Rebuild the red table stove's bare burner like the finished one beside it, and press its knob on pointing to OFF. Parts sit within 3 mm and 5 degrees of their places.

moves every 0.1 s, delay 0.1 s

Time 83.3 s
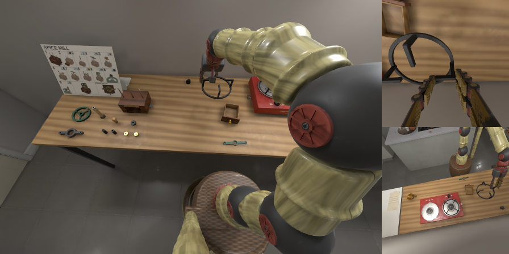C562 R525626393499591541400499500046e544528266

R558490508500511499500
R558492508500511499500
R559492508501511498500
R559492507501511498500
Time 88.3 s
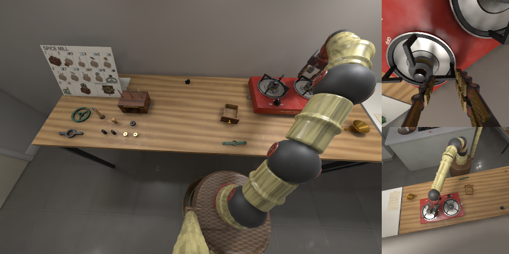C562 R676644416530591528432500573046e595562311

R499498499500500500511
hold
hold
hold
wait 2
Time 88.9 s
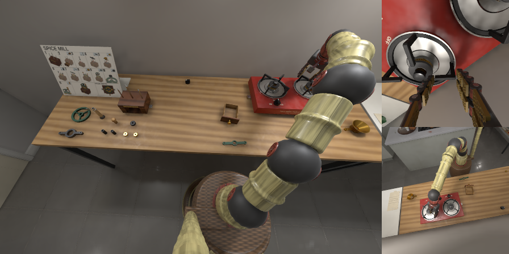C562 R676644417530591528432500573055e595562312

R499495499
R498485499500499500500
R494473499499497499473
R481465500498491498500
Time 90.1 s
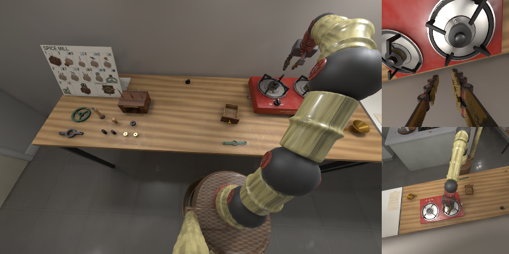C562 R637629420524590536405513529030e576545302

R447502504498482497500
R448502504498482496500
R448502504499481496500
R448501504499481496500
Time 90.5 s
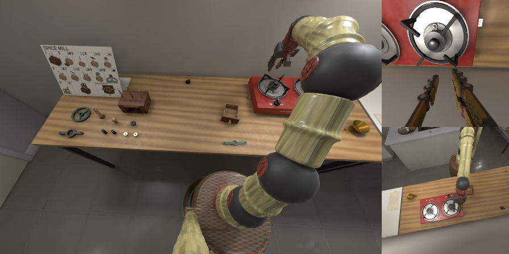C562 R618631422520590539402519507030e570543300

R449501504499481496500
R449502504499481496500
R449502504499481497500
R449502503499481497500
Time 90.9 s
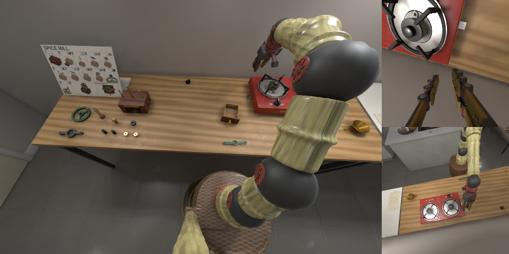C562 R595632424514589543406525476030e561540297

R450501504500481496500
R450502504500481496500
R450502504500481496500
R451502503500482496500
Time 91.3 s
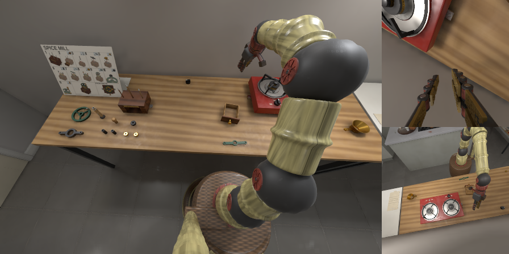C562 R576633426508589545416530455030e557539296

R451502503500482496500
R451502503500481495500
R451502504500481495500
R451502504500481495500
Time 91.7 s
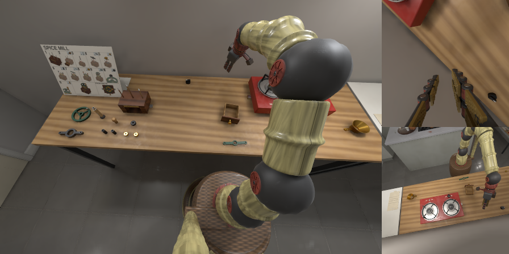C562 R553635428502589546436537433030e549539297

R451501504500481495500
R451501503500481495500
R451502503501482496500
R451503504501482496500
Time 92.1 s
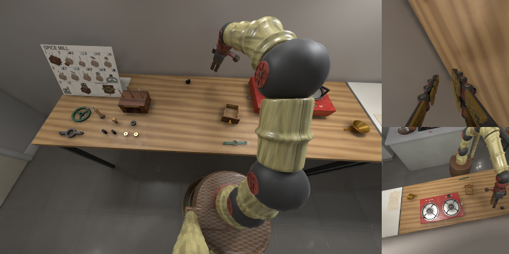C562 R535636430498589546456540420030e545540298

R451505504501482495500
R451508504501481495500
R451512503501481495500
R453518503501481495500
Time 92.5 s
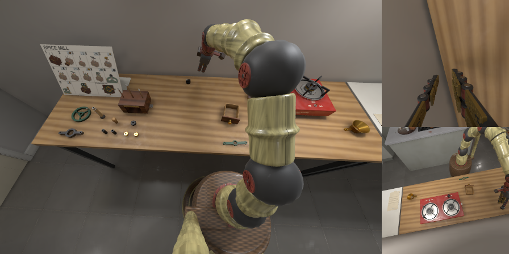C562 R514640432492589545482543412030e538543302

R457524502501482495500
R465532502502484495500
R475534501502487496500
R488530500502490497500
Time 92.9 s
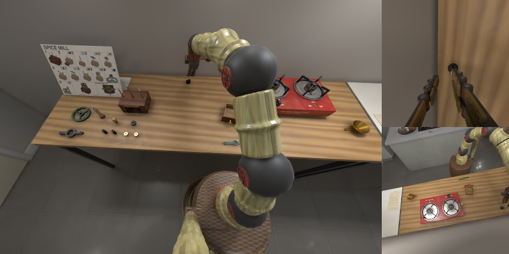C562 R497653433489589544509545411030e530550309

R496520499501494498500
R501509498
hold
hold
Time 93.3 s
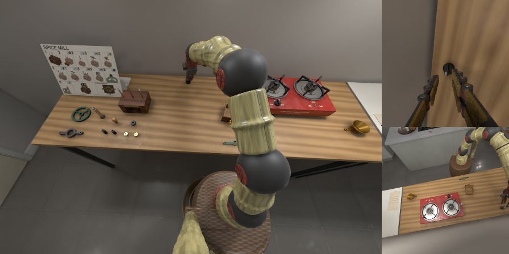C562 R495659433488589544515546412030e529552310

hold
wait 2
R502498499
R503498499
R503498499
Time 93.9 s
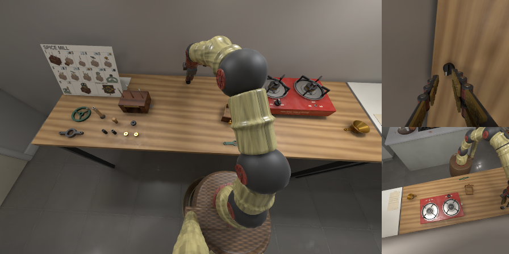C562 R495659433488589544515546412030e530552310

hold
hold
R500501501497500499500
R500503503493501498500
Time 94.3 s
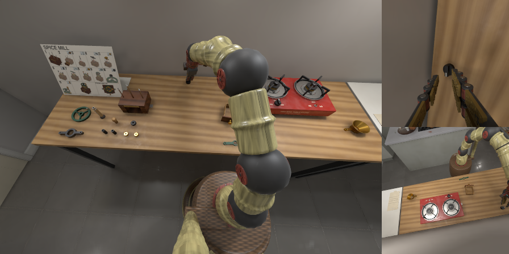C562 R496659433488589544515546412030e530552310

R499506506488501497500
R499508507486502497500
R499509508484502496500
R499508508484503496500
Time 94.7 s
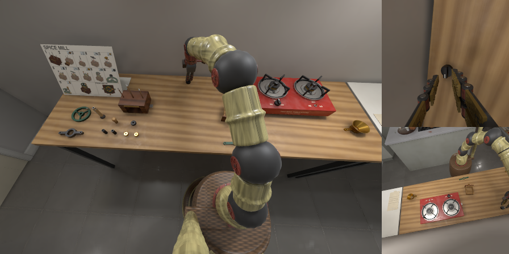C562 R495662436492595531515532406030e527559319

R499507507485502496500
R500507505488502496500
R500508503492502497500
R500509501495501499500
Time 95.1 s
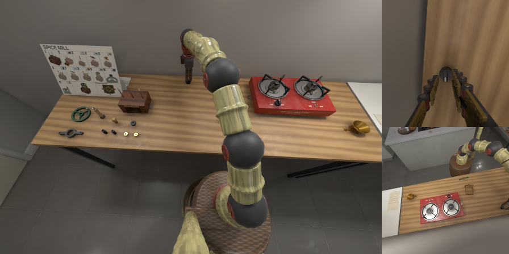C562 R495666438499600510513510401030e523574332

R501510499
R502510499
R501507499
hold
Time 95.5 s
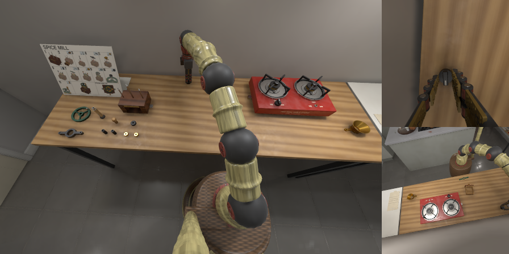C562 R495671439500600505512505401030e522580335

hold
hold
R501498498500500500470
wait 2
R501498499
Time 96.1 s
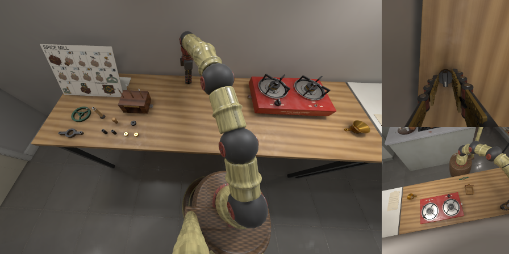C562 R495672439500600505512505401030e522580336

hold
hold
hold
hold
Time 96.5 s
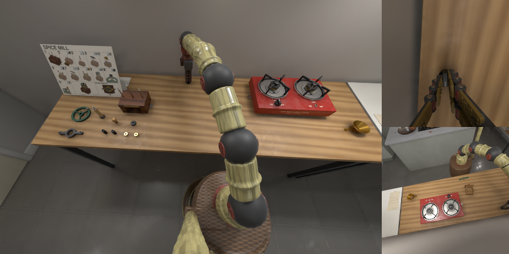C562 R495672439500600505512505401012e522580336

hold
hold
R501496498
R502486498
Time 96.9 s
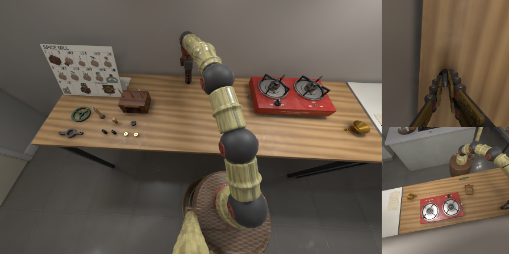C562 R495672439500600505512505401011e522580336

R505474497501501500500
R518464494500505500500
R532462488499508500500
R543464485499510501500
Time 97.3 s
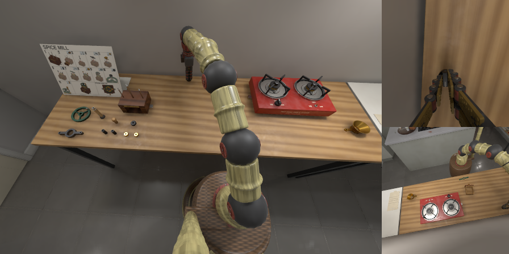C562 R498663438500600505509505401011e524575333

R549469483499511500500
R551474483499511500500
R552476483499511500500
R553478482499512500500
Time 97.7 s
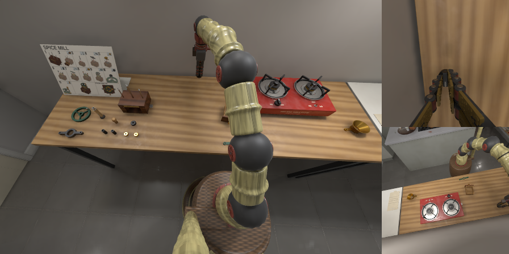C562 R516651433500600505494505400011e534563326

R553477482499513500500
R552477482500512499500
R552477483500512499500
R553478482499513500500
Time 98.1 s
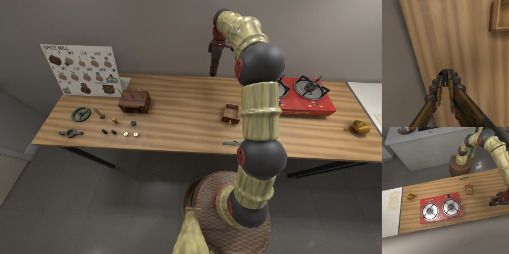C562 R540641425501600505475505403011e545552317

R553478482499513500500
R553479482499513500500
R552478482499513500500
R553478482499513500500
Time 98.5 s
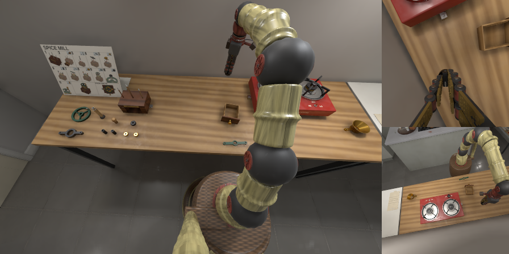C562 R559634419501600504460504409011e552547312

R553478482499513500500
R553477483500514499500
R552477483500514499500
R552477482499513500500
